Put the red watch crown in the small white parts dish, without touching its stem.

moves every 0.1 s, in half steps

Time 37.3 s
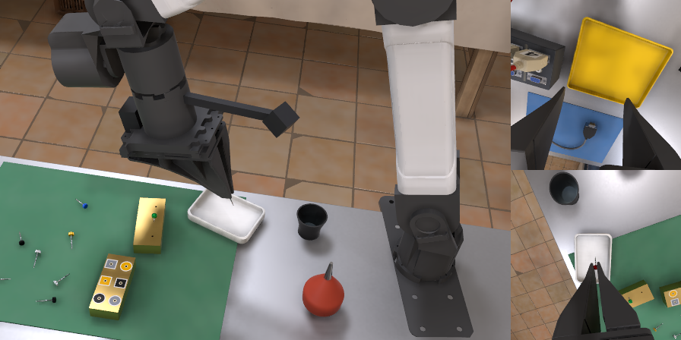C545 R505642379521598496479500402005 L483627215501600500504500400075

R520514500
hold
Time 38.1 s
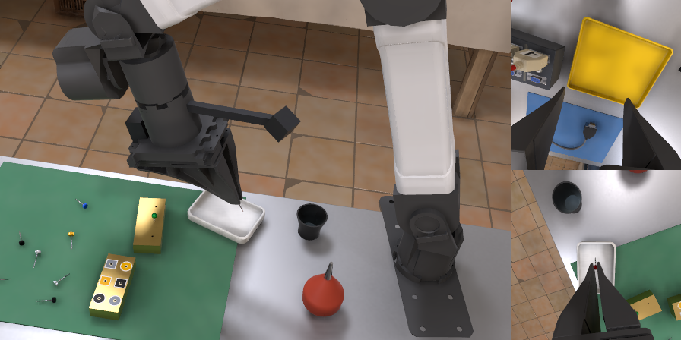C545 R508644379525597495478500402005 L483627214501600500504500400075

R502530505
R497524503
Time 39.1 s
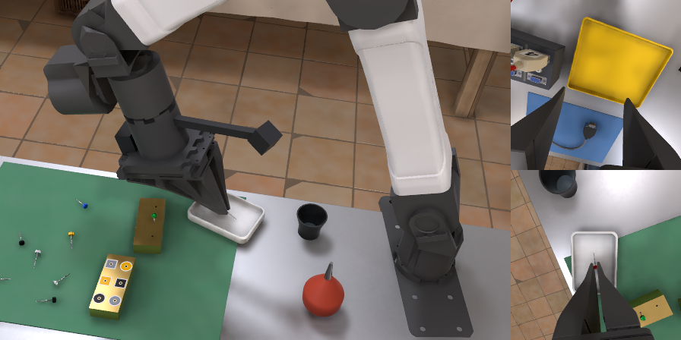C545 R504650381526596494478500402005 L483627214501600500504500400075

hold
R495504502501500502521
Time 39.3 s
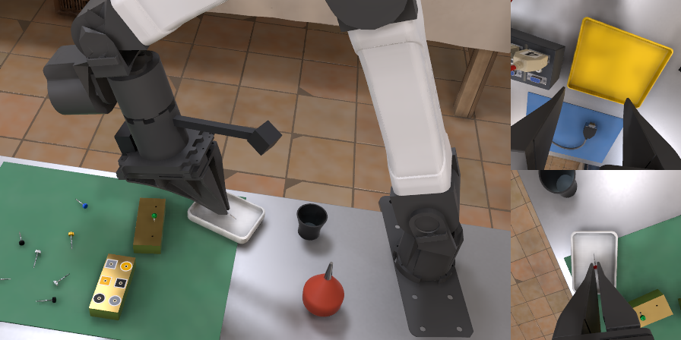C545 R504650381526596494478500402005 L483627214501600500504500400075

hold
hold
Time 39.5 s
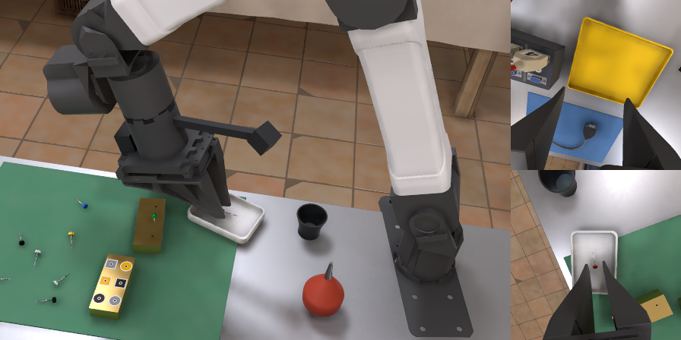C545 R504650380526597494479500402018 L483627215501600500504500400075

hold
R497502503
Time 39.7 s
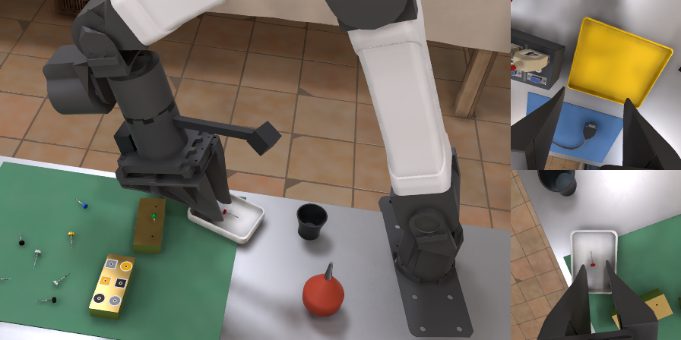C545 R504651381525597494478500402026 L483627215501600500504500400075

R495494502501500502500
R495480502501500506500
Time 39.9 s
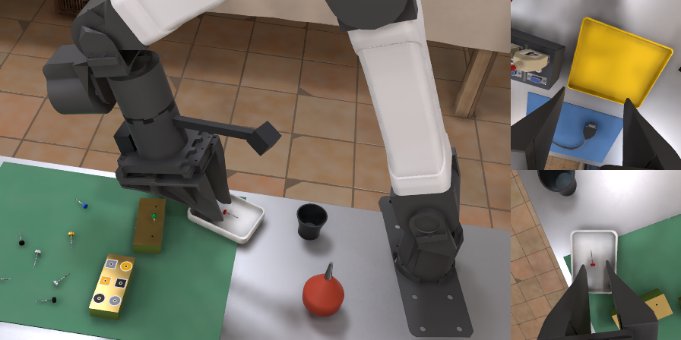C545 R504650381525597494479500402026 L483627214501600500504500400075

R498456505505502515500
R502434504507502525522
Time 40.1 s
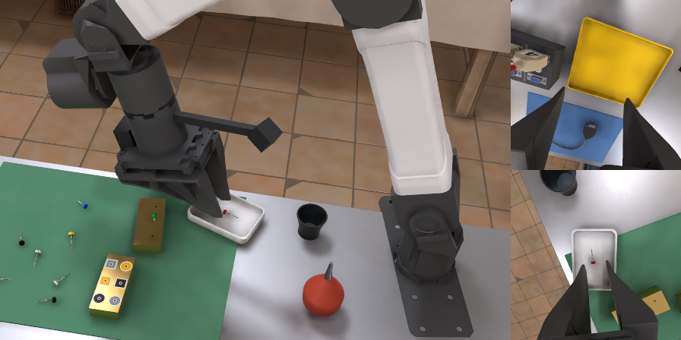C545 R503648381523597495478500402026 L483627215501600500504500400075

R507424501508502532500
R513426499508502532534
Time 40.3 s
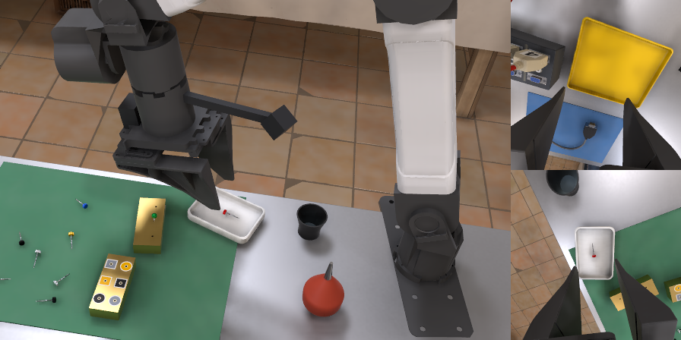C545 R503641381513599497478500402048 L483627214501600500504500400075

R518432496504502524500
R518442496504502518505
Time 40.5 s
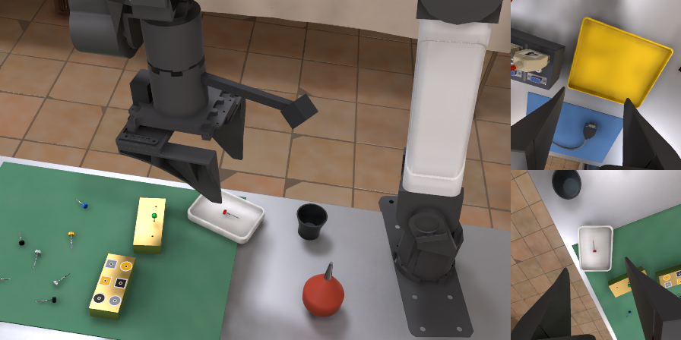C545 R504636381506600499478500403071 L483627215501600500504500400075

R515460495
R512474497
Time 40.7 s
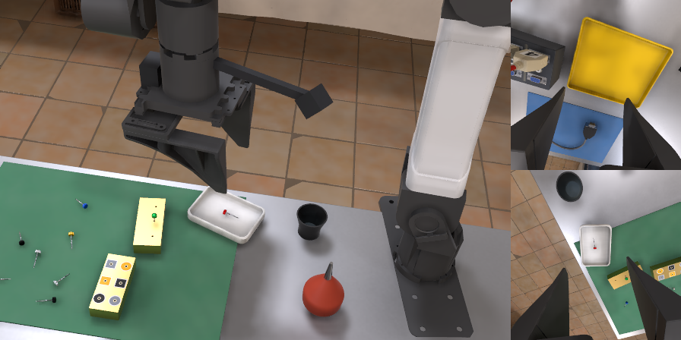C545 R506631380500600500477500403074 L483627214501600500504500400075

R508486499
hold
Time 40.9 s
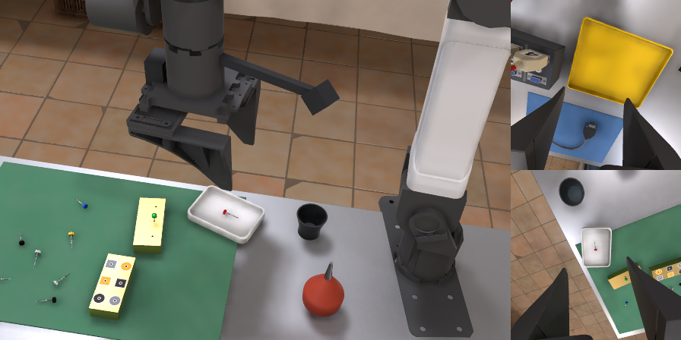C545 R507630380501600500477500403074 L483627215501600500504500400075

hold
hold
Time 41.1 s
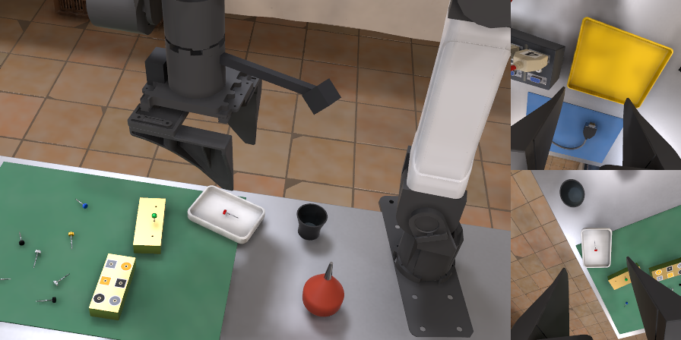C545 R507629380501600500477500403074 L483627215501600500504500400075

hold
hold
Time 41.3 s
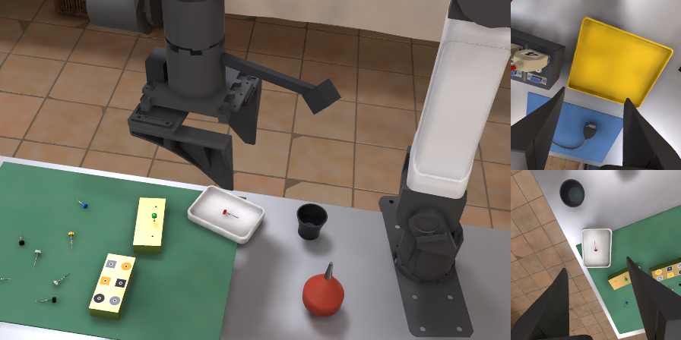C545 R507629380501600500477500403074 L483627215501600500504500400075

hold
hold
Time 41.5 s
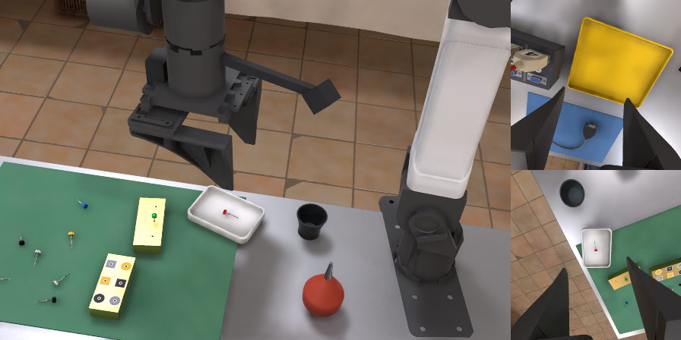C545 R507629380501600500477500403074 L483627215501600500504500400075

hold
hold
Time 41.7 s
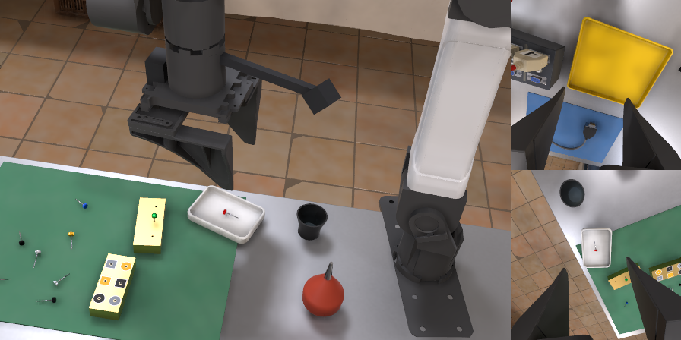C545 R507629380501600500477500403074 L483627215501600500504500400075

done
